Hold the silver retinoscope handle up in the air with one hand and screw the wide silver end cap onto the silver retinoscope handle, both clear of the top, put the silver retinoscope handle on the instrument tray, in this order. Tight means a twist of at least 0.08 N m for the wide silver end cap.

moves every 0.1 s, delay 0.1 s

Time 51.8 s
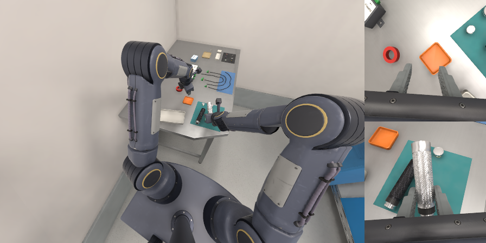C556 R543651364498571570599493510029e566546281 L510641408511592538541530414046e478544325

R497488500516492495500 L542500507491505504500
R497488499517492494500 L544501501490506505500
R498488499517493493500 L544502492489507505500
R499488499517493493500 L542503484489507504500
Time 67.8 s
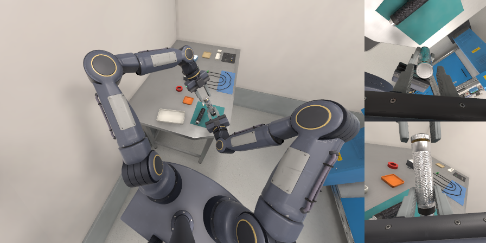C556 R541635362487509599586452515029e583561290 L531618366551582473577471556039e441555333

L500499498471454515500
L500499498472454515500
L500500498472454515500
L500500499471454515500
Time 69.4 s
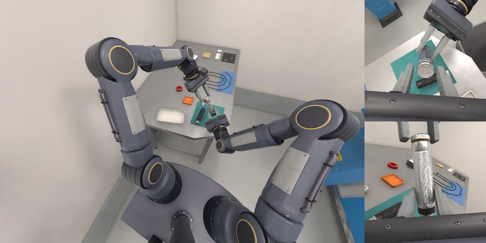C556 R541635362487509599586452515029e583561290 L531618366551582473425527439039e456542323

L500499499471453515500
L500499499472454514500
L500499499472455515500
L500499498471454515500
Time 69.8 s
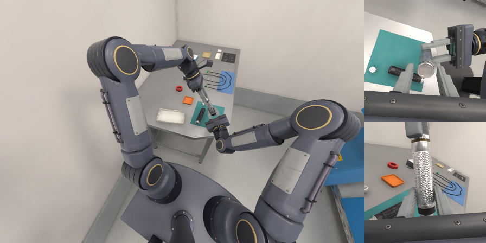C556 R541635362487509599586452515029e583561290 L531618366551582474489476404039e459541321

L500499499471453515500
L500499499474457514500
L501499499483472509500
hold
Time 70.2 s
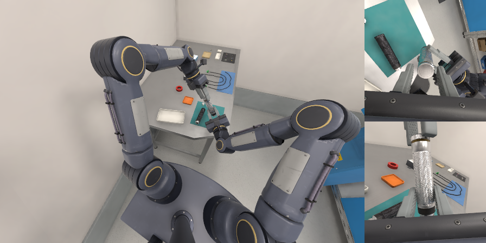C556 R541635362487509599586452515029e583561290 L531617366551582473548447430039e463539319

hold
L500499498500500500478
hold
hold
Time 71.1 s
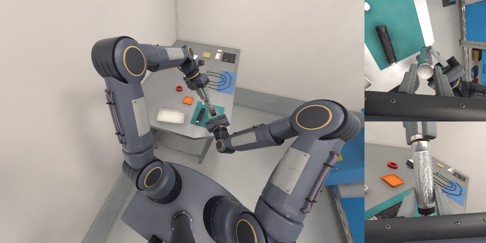C556 R541635362487509599586452515029e583561290 L531618366551582473561444444028e464539319

L500499499523536488500
L499500499528545485500
L499500499529546485500
L500500499529546486500
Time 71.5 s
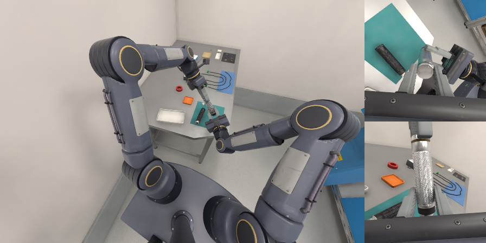C556 R541635362487509599586452515029e583561290 L531617366551582473530454417028e461540320

L500499499529546486500
L500500499529546486500
L500500499529546485500
L500500499529546485500
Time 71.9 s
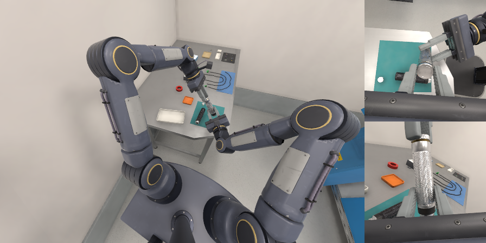C556 R541635362487509599586452515029e583561290 L531618366551582473454499411028e458541322

L500499499529546485500
L500499499529546486500
L500499499529546486500
L500500499529547485500
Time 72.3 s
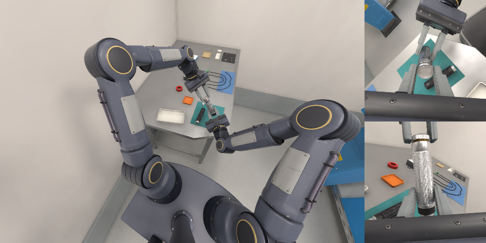C556 R541635362487509599586452515029e583561290 L531618366551582473415542467028e454543324

L500500499529546485500
L500499499529545486500e490507508
L500499499530546486500
L500500499530547486500
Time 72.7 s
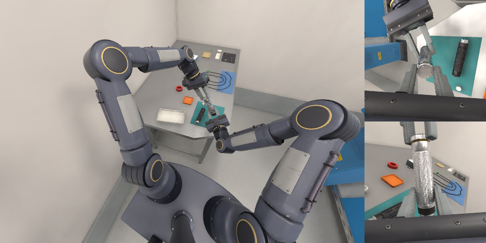C556 R541635362487509599586452515029e583561290 L531618366551582473431558543028e450545326

L500500499529547486500
L500500499529546486500
L500499499529545485500
L500500499530546485500
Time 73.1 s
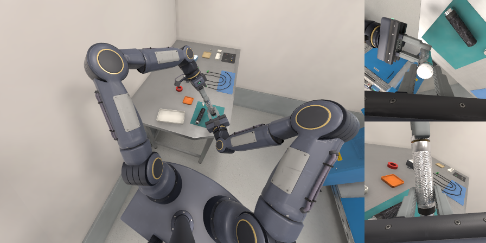C556 R541635362487509599586452515029e583561290 L531618366551582473491537593028e447549329

L500500499529545486500
L500499499529546485500
L500499499529546485500
L500499499529545485500
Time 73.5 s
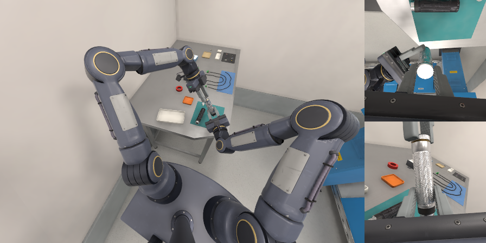C556 R541635362487509599586452515029e583561290 L531618366551582473557492582028e443552332

L501499499529546485500
L501500499529546485500
L500500499527543486500
L500499499518528491500
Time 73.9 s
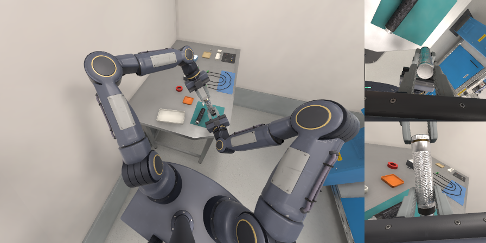C556 R541635362487509599586452515029e583561290 L531618366551582473586453519028e439557335

hold
hold
L500500499500500500500
hold
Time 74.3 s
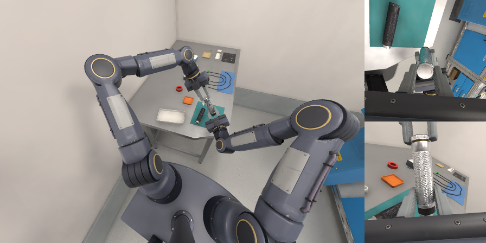C556 R541635362487509599586452515029e583561290 L531618366551582473583445490028e437560337

hold
L500499498501500500511
hold
hold
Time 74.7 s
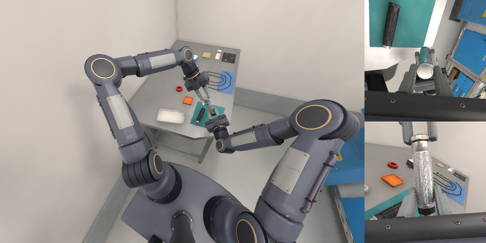C556 R541635362487509599586452515029e583561290 L531618366551582473583445490028e437560337

hold
L500499499498497501500
L500499499488481506500
L501499498478464512500
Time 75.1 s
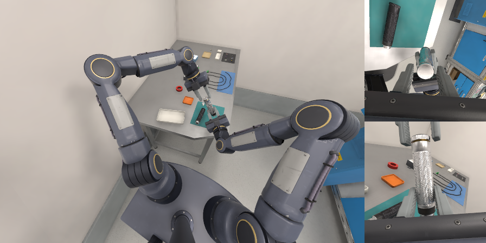C556 R541635362487509599586452515029e583561290 L531618366551582473583445491039e437560336

L501499498472455515500
L500499499471454515500
L500499499472454515500
L500499499472455514500e508492494
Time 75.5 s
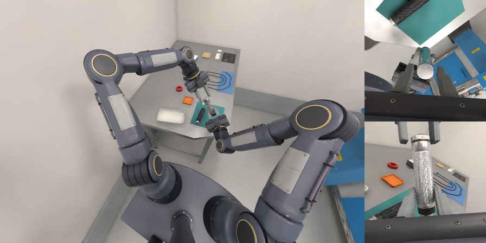C556 R541635362487509599586452515029e583561290 L531618366551582473577471557039e441554333

L500499498472454515500
L500499499471454515500
L501499498471454515500
L500499499471453515500
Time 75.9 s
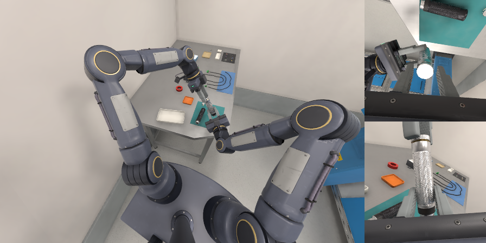C556 R541635362487509599586452515029e583561290 L531618366551582473524516596039e445550330

L500499499472454515500
L500499499472454515500
L500499498472455514500
L500499498471453515500
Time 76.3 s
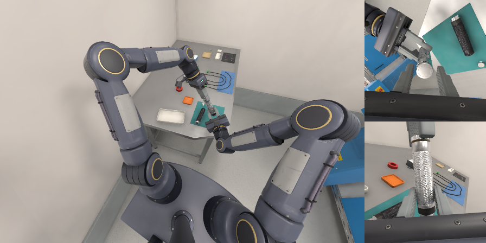C556 R541635362487509599586452515029e583561290 L531618366551582473456551574039e449546327

L500500499471454515500
L500499499472454515500
L500499499472454514500
L500499499471453515500
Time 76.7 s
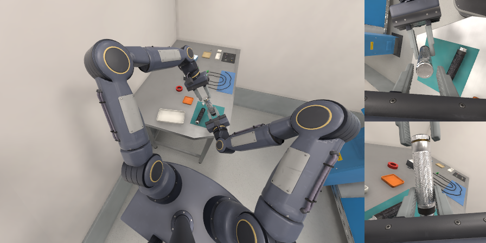C556 R541635362487509599586452515029e583561290 L531618366551582473416553504039e453544325

L500499499472454515500
L501499499472455515500
L500499498471454514500
L500500498472454514500
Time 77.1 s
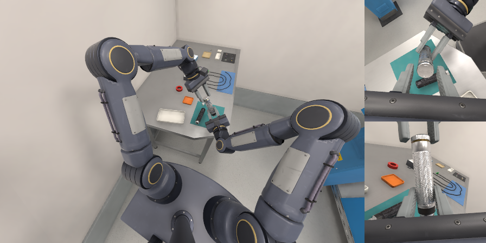C556 R541635362487509599586452515029e583561290 L531618366550582474425526439039e457542322

L500500499472454515500
L500499499472454515500
L500499499472454514500
L500499498471453515500e506499498
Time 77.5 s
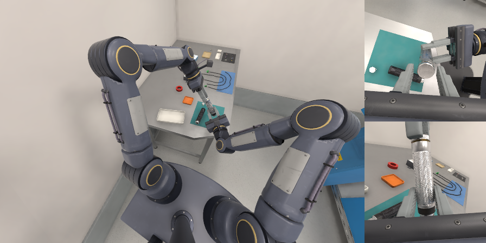C556 R541635362487509599586452515029e583561290 L531618366551582473489476404039e460540321

L500499498471454515500
L500500499473457514500
L501499499483472509500
L500499499494489503500
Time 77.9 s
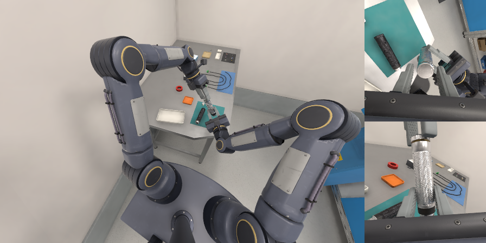C556 R541635362487509599586452515029e583561290 L531618366551582473554445436039e463539319

hold
L500499499500500500478
hold
hold
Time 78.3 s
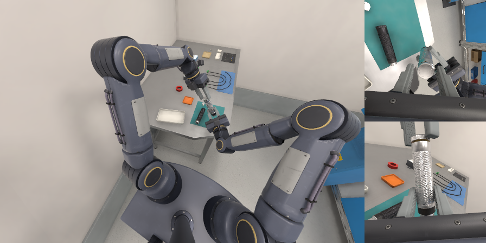C556 R541634362487509599586452515029e583561290 L531617366551582474562444445039e463539319

hold
hold
hold
L500500499502503499500
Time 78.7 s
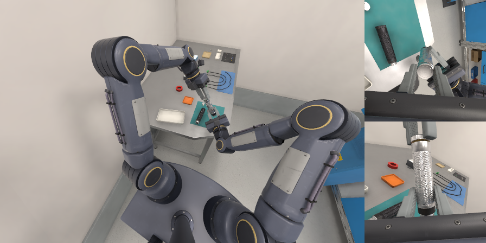C556 R541635362487509599586452515029e583561290 L531617366551582473562444445028e464539319

L500500499512519494500
L500499499523536489500
L499499499528544486500
L499500499529547485500
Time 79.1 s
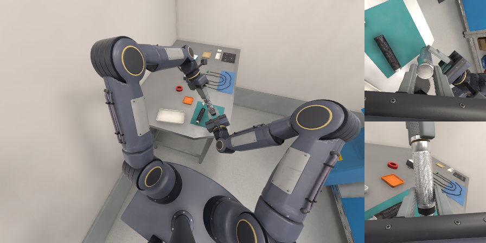C556 R541635362487509599586452515029e583561290 L531617366551582473540450423028e462540320

L499500499529546486500
L500500499529546486500
L500500499529546485500
L500500499528545485500
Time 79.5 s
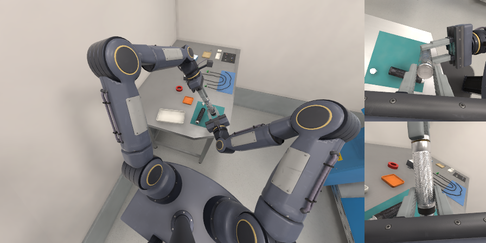C556 R541635362487509599586452516029e583561290 L531618366551582473470488405028e459541321

L500499499529546486500
L500499499530546486500
L500500499529546485500
L500500499528546485500
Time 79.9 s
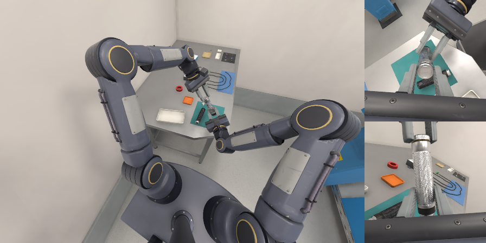C556 R541635362487509599586452515029e583561290 L531617366551582473424528441028e455542323

L500499499529547485500
L500499499530547486500
L500500499529546486500
L500500499529546486500
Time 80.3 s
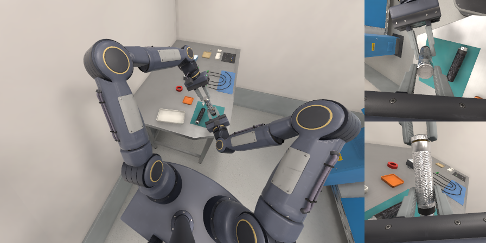C556 R541635362488509599586452515029e583561290 L531618366551582473419556516028e452544325

L500500499529546485500e489508508
L500500499529546486500
L500500499529546486500
L500499499529545486500
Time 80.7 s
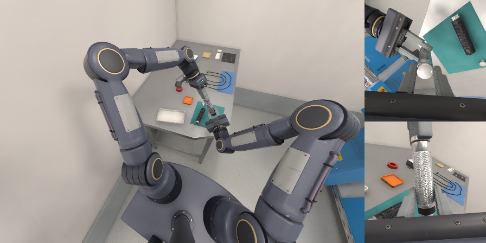C556 R541635362487509599586452515029e583561290 L531618366551582473474545586028e448548328

L500499499529545485500
L500500499530546485500
L501500499530546485500
L501499499529545485500
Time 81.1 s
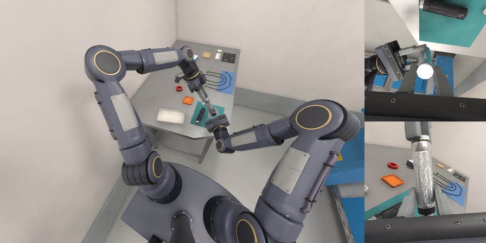C556 R541635362487508599586452515029e583561290 L531618366551582473535509593028e444551331

L501499499529546485500
L500499499530547485500
L500500499530547485500e488517511
L500500499527543486500
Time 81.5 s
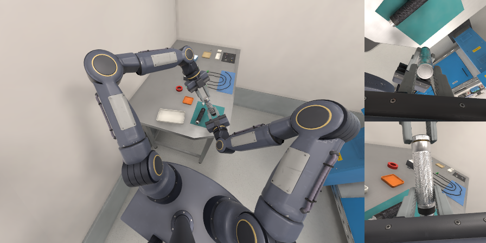C556 R541635362487509599586452515029e583561290 L531618366550582473581465547028e440556334

L500499499517527491500
hold
L500499498
L500499498500500500500
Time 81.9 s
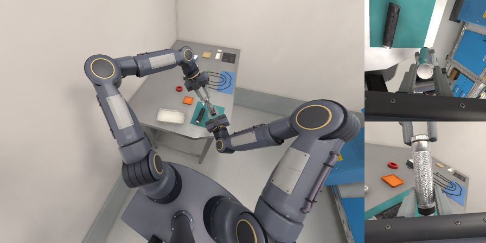C556 R541635362487509599586452515029e583561290 L531618366551582474583445490028e437560337

hold
L500499499500500500512
hold
hold
hold
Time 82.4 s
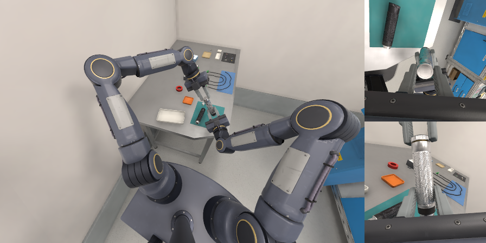C556 R541635362487509599586452515029e583561290 L531618366551582474583445490035e437560337

L501499498498497501500
L501500498488482506500
L500499498478465512500
L500499499473456515500
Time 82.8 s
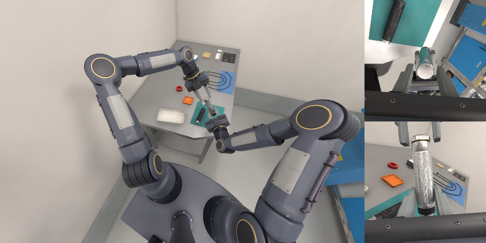C556 R541635362487509599586452515029e583561290 L531618366551582473586450511040e438559336

L500499499472454515500
L500499499471453515500
L500499499472454514500
L500499499471453515500
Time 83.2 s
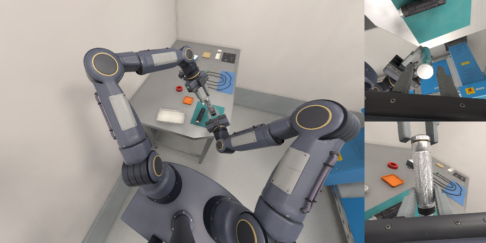C556 R541635362487509599586452515029e583561290 L531618366551582473562487578040e442553332

L500499498472454515500
L501499498472455515500
L500499499472455514500
L500499499472454514500
